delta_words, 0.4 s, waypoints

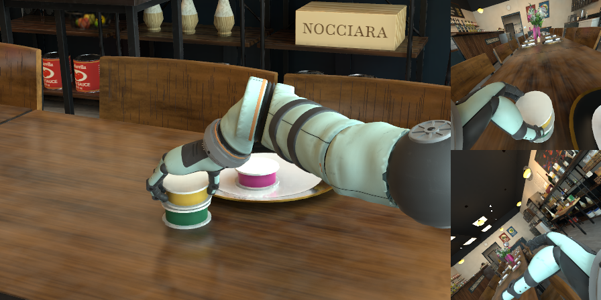R 436 152 1247, -93 -8 -36, -35 -11 93, 81, tips 13 -10 103, 18 89 104, 3 90 105. L -63 416 958, -3 84 54, 100 0 6, 53, tips 13 -8 104, 17 -75 105, 3 -72 105. Camera 1225, -1 35 94, 100 3 0

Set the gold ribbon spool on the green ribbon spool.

R right 0 tipaway 0 L left 1 down 2 tipaway 0 close 15t501483498i500511500m500505499
